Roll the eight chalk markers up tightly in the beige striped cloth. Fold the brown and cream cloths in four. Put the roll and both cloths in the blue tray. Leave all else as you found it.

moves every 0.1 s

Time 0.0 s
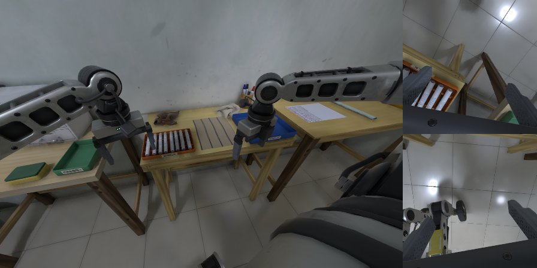C539 R538585333500600500586500550110e603517304 L445579324500600500414500449110e405538266 E470539

hold
E511506
E536520
E568539
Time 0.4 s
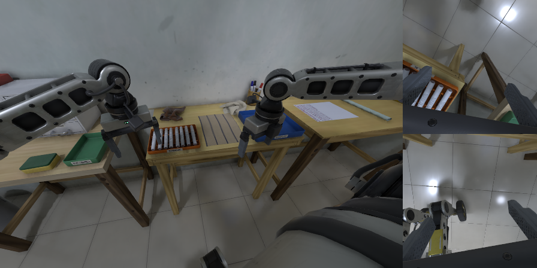C540 R543584332500600500589500546110e606517299 L449578326500600500412500453110e406537270 E474541

E594553
E601557
E586548
E554531
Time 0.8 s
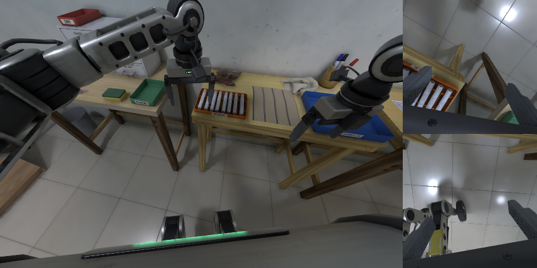C553 R580580305500600500600500508110e626512251 L492573337500600500400500491110e430532302 E497554

hold
hold
hold
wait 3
B500500499
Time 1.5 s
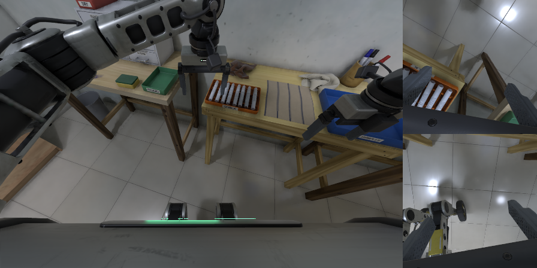C556 R591580300500600500600500500110e632513242 L505574339500600500400500500110e441533309 E500556

B500500495
B501500486
B502500476
L501500500 B502500467
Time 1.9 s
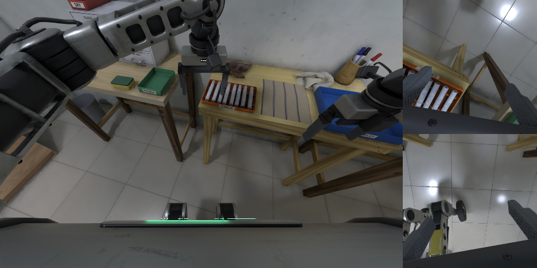C556 R591580300500600500600500500110e632513240 L505574339500600500400500500110e442533310 E500556

R501500499 B503500458
B503500450
L501500500 B504500443
B504500436
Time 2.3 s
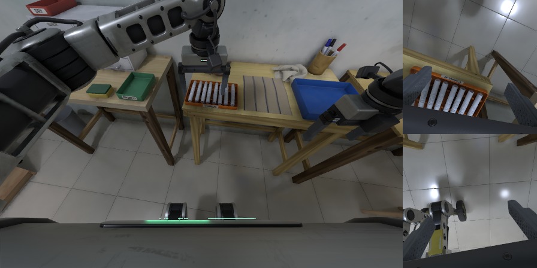C556 R589583301500600500600500497110e629517242 L505577343500600500400500503110e440536315 E500556

B505500430
B505499425
B505499422
B505499420
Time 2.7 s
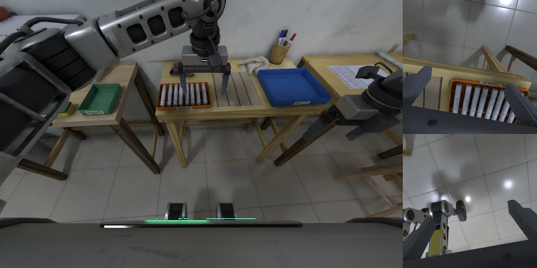C556 R591575301500600500600500498110e630509242 L506569342500600500400500502110e442528314 E500556

B506500418
L500500500 B506500418
B505500419
R501500499 B505500421
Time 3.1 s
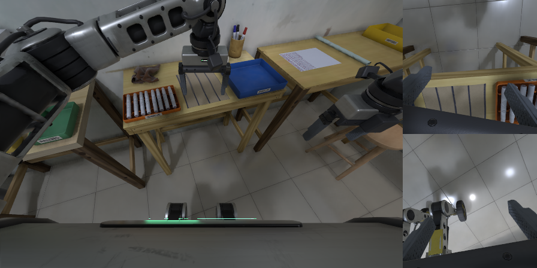C557 R589578291500600500600500496110e628511231 L506572334500600500400500504110e441530306 E500556

B505500424
R500500500 B505499428
B505499433
R500500500 B504500440
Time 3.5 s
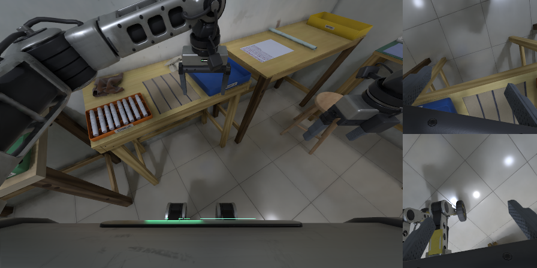C557 R589576296500600500600500499110e629509238 L504569336500600500400500500110e439528307 E500556

B503500447
L499500500 B503500455
R500500500 B503500463
B502500472
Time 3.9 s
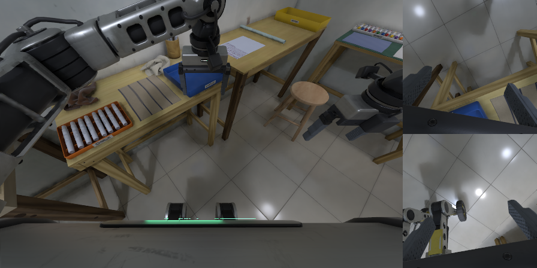C556 R587577299500600500600500500110e628511240 L502571338500600500400500500110e438530309 E500556

L499500500 B501500481
R500500500 B501500491
R499500501 L499500500 B504500498
B513500501
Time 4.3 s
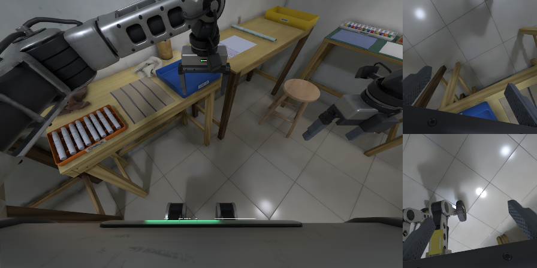C557 R587580300500600500600500500110e628513242 L502574339500600500400500500110e437533310 E500556

B526500500
B539500500
B549500500
B557500500
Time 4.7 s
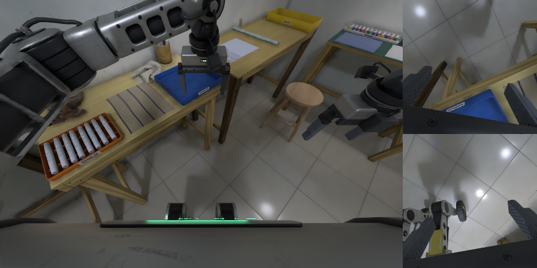C556 R589576297500600500600500499110e630509239 L504570337500600500400500501110e440529308 E500556

B562500500
B564500500
B564500500
B562500500
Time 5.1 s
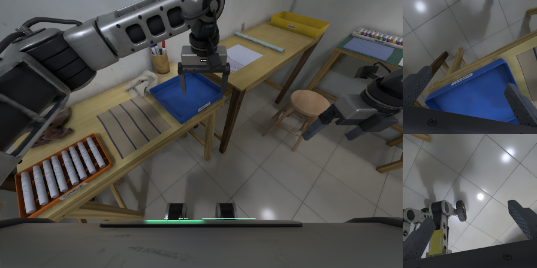C556 R586579303500600500600500500110e627512245 L501573342500600500400500500110e437532312 E500556

B557500501
B549500501
B540500500
B529500500
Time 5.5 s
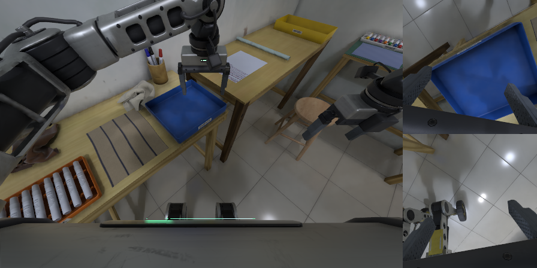C557 R589582303500600500600500500110e631514245 L504575341500600500400500499110e440534311 E500556

B517500500
B506500502
B501500509
B501500520
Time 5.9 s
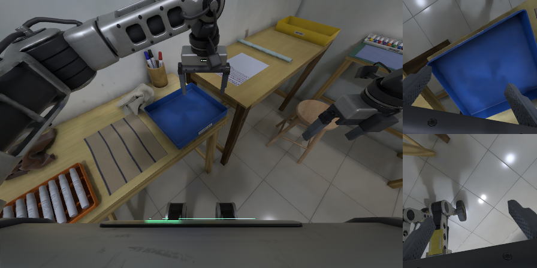C555 R585577302500600500600500500110e626510244 L500571341500600500400500500110e436530311 E500556

L499500501 B503500533
R499500501 B504500544
L499500500 B505500554
L499500500 B507500562
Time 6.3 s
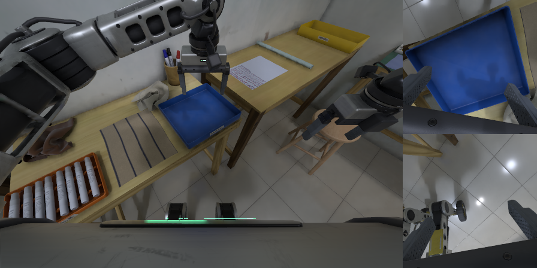C556 R586579300500600500600500500110e627511246 L501573339500600500400500499110e435532308 E500556

R500500501 B508501569
B508501574
B507501578
B507500579
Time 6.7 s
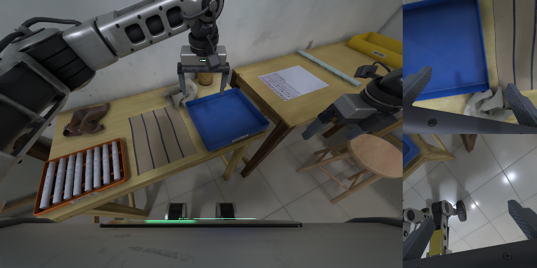C556 R588579302500600500600500501110e629511248 L502573340500600500400500499110e436532307 E500556

B507500577
B507500574
B507501569
B506501562
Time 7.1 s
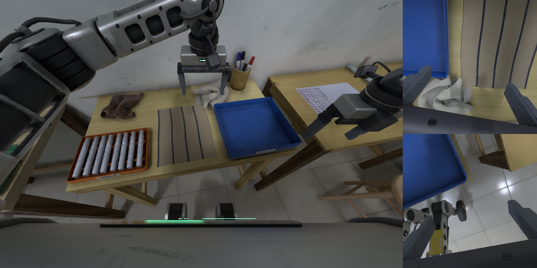C555 R587577302500600500600500499110e627509248 L502571341500600500400500500110e435530311 E500556

B505500554
B504500545
B503500533
R500500499 B502500521
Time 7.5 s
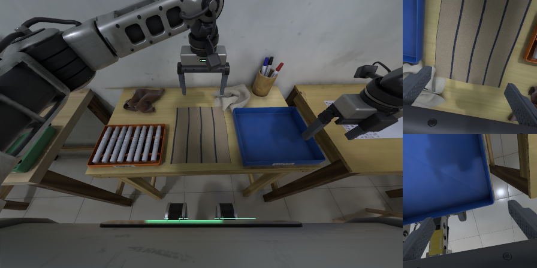C556 R585578301500600500600500501110e627509244 L499572339500600500400500499110e436530309 E500556

L501500499 B501500509
R501500499
L501500500
hold
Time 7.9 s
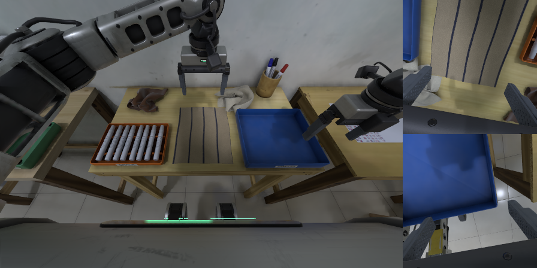C556 R586578300500600500600500500110e627510242 L501572339500600500400500500110e437530309 E500556

hold
L487507491500500500460
L474515482500500500460
L468518479500500500460
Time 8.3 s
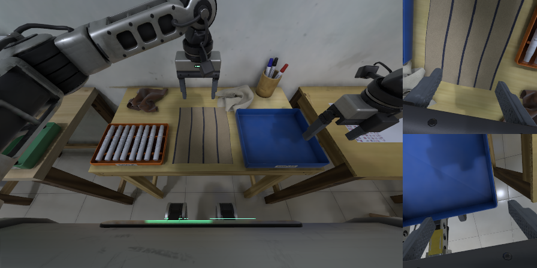C556 R586578300500600500600500500110e627510242 L495575335500600500400500500070e430533308 E500556

L469517479500500500460
L469518479499500500462
L468518479
L469518479
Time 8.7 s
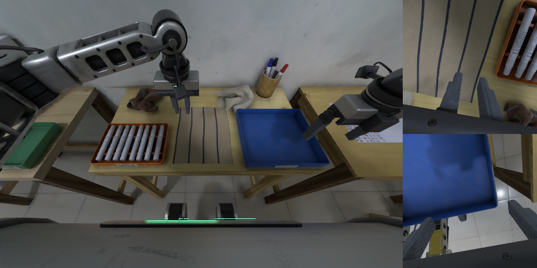C556 R586578300500600500600500500110e627510242 L484581327500600500400500500024e415538303 E500556

L469518479
L469517479
L469517479500501500500
L469518479
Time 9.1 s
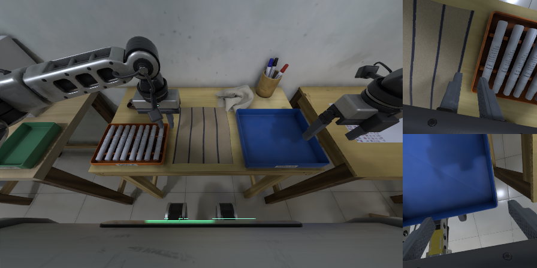C556 R586578300500600500600500500110e627510242 L470589318500600500400500500024e401541294 E500556

L471516480
L482510488
L494504496
hold
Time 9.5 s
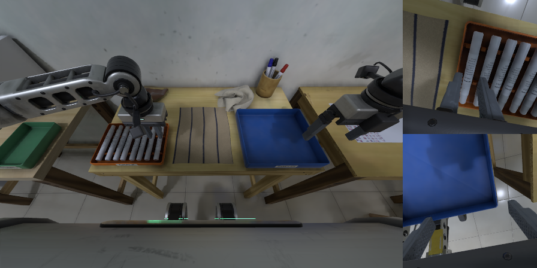C556 R586578300500600500600500500110e627510242 L461594312500600500400500501024e393543287 E500556

hold
L500507501500500500497
L500514501
L500517501
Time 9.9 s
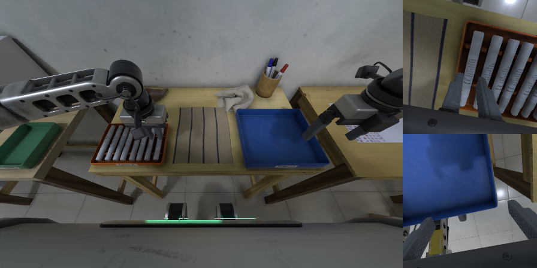C556 R586578300500600500600500500110e627510242 L461596312500600500400500501021e393544287 E500556

L500515501
L500513500
L500512500
L500510501
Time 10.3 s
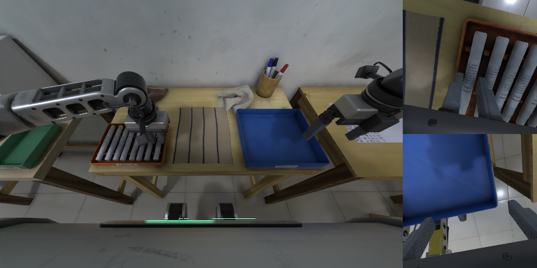C556 R586578300500600500600500500110e627510242 L461602312500600500400500501021e393546286 E500556

L500508500
hold
hold
L500500500
hold
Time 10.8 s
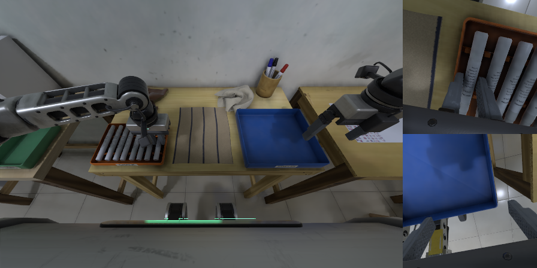C556 R586578300500600500600500500110e627510242 L461605312500600500400500501021e394547286 E500556

L500500500500500500496
hold
L500500500500500500496
hold
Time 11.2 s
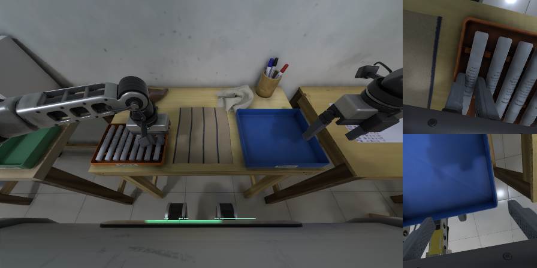C556 R586578300500600500600500500110e627510242 L461605312500600500400500501016e394547286 E500556

hold
hold
L500500500500500500496
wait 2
L500491500
L500482500
L500481500
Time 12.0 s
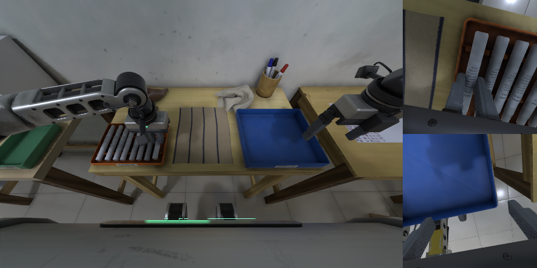C556 R586578300500600500600500500110e627510242 L461602312500600500400500501016e393546286 E500556

L500485500500499500500
L502490502500493500500
L504494504500486500500
L507496506500484500500
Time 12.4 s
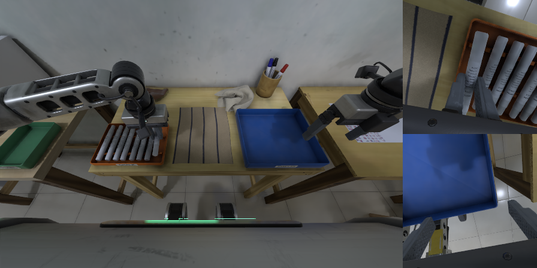C556 R586578300500600500600500500110e627510242 L462597313500600500400500491016e394544287 E500556

L509496509500484500500
L512497512500483500500
L514497513500483500500
L516497515500484500500
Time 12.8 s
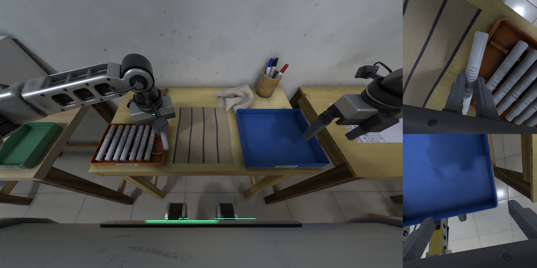C556 R586578300500600500600500500110e627510242 L466595317500600500406500466016e399545292 E500556

L517497516500484500500
L518498517500483500500
L518499518500483500500
L518499518500484500500
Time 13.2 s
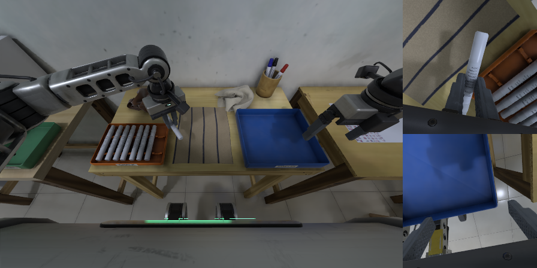C556 R586578300500600500600500500110e627510242 L474595325500600500417500444016e408546297 E500556

L519499517501484500500
L518499516501483500500
L517499516501483500500
L517500515500483499500
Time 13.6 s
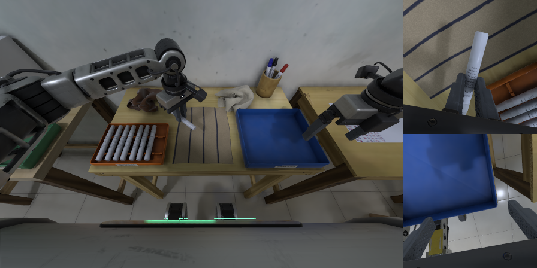C556 R586578300500600500600500500110e627510242 L482594332500600500434500425016e417546302 E500556

L517502513500482499500
L516504513500482500500
L516505513500482500500
L517507513501481500500
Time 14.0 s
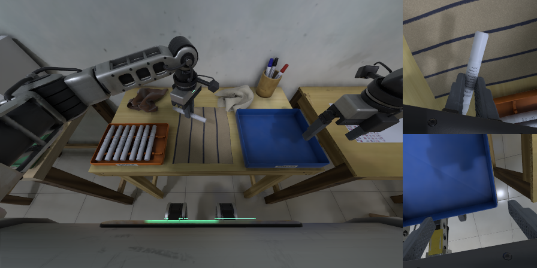C556 R586578300500600500600500500110e627510242 L489596338500600499456499410016e425547304 E500556

L517509513501481500500
L517510513500482500500
L517510513500482500500
L518511513501481500500
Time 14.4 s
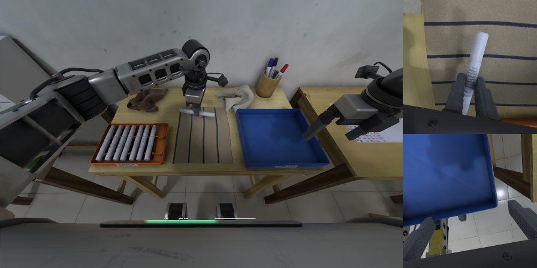C556 R586578300500600500600500500110e627510242 L496600343500600500483499402016e435548306 E500556

L517510512501483500500
L510507507500490500500
L504502502
hold
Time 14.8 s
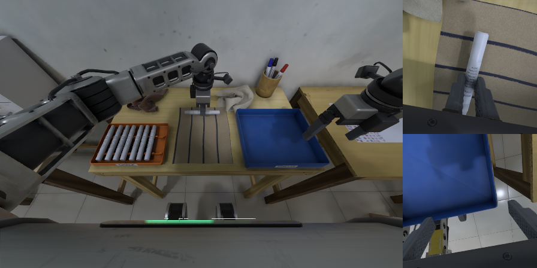C556 R586578300500600500600500500110e627510242 L501603346500600500499500400016e441549306 E500556

hold
L500500500
L500500500500499500500
L500502500
L500505500
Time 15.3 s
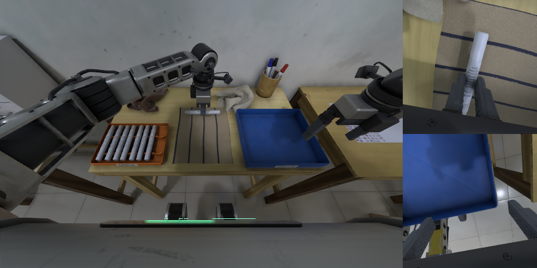C556 R586578300500600500600500500110e627510242 L501603347500600500500500400016e442549306 E500556

L500508500
L500508500
L500508500
L500508500
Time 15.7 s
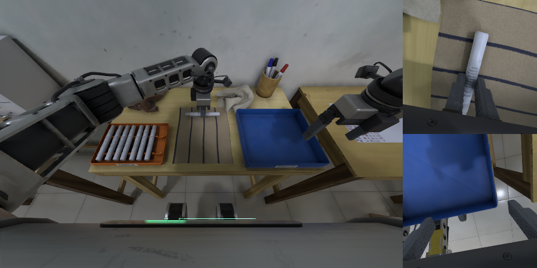C556 R586578300500600500600500500110e627510242 L501606347500600500500500400016e442550305 E500556

L500506500
L500503501
hold
hold
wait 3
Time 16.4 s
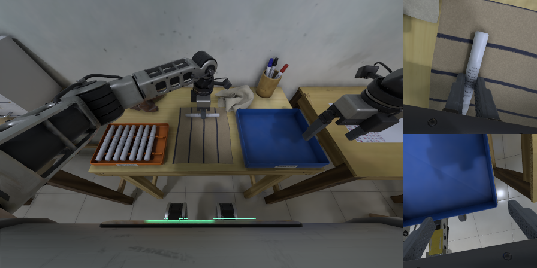C556 R586578300500600500600500500110e627510242 L501608347500600500500500400016e442551305 E500556

L499501500500500500514
L499501500500500500505
L500500500500500500496
hold
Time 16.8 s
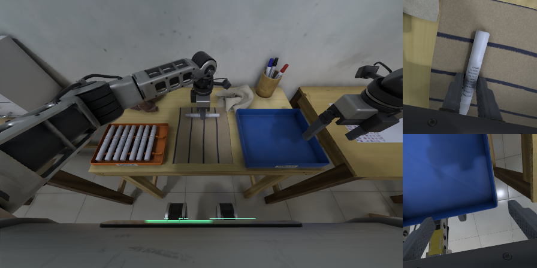C556 R586578300500600500600500500110e627510242 L501608347500600500500500400025e442551305 E500556

L500499500500500500497
L500500500
hold
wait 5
L500490500
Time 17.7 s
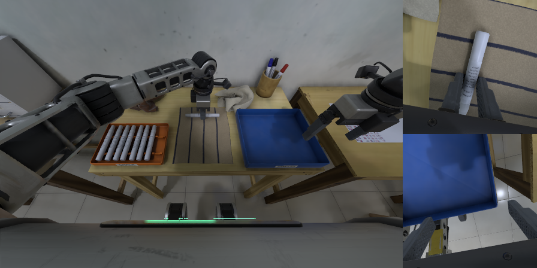C556 R586578300500600500600500500110e627510242 L501608347500600500500500400022e442551305 E500556

L500481500
L500479500
L500484499500502500500
L498488499500508500500
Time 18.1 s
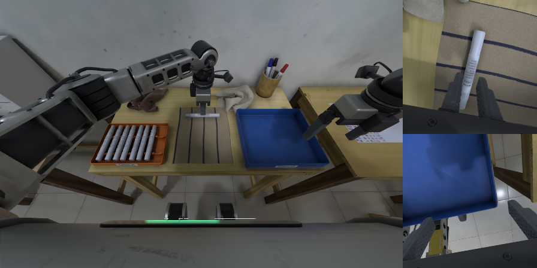C556 R586578300500600500600500500110e627510242 L501600347500600500498500400022e441548306 E500556

L494492497500515500500
L490494493500518500500
L486494491500518500500
L482494488500519500500
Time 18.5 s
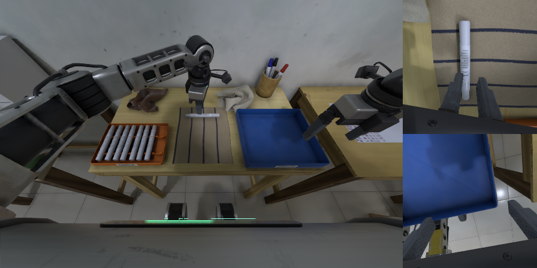C556 R586578300500600500600500500110e627510242 L497597344500600500475500403022e436546306 E500556

L479495486500519500500
L477496485499519500500
L475496484499518500500
L475497483500518500500e472502491
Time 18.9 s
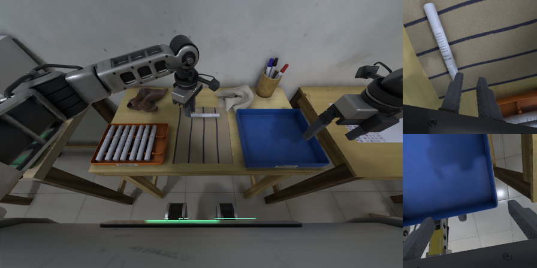C556 R586578300500600500600500500110e627510242 L489595339500600500451500413022e423546304 E500556

L475498483500519500500e473502490
L477499484499519500500
L479499485499518500500
L480500485500517501500
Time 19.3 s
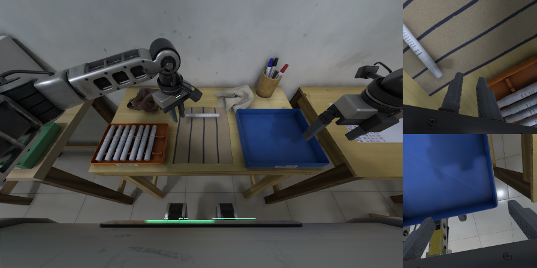C556 R586578300500600500600500500110e627510242 L478594331501600500429500429022e412546300 E500556

L481500486500516501500
L482501487500516500500
L482502487499516500500
L482503486499516500500
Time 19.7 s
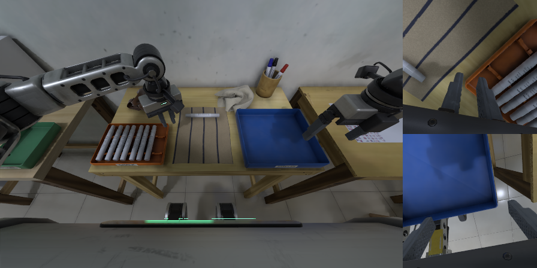C556 R586578300500600500600500500110e627510242 L470594326500600501414501449022e404545295 E500556

L482503486500516500500
L482504487500516500500
L483504487500516500500
L483505486500517500500
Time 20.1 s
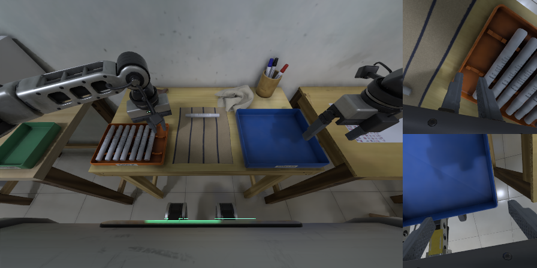C556 R586578300500600500600500500110e627510242 L462596319501600500403501474022e396544289 E500556

L483506486500517501500
L483507486500516501500
L484506487499515500500
L490504491499509500500
